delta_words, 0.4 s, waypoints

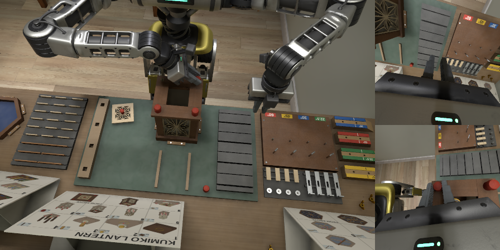R 48 681 519, 66 75 5, 8 0 -100, 22. L 239 664 394, 0 100 0, 100 0 -8, 16. Base. Camera 1746, 2 89 45, 100 -3 0

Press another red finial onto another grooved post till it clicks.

R down 10 away 1 tipaway 0 close 21 L right 0 B500500500
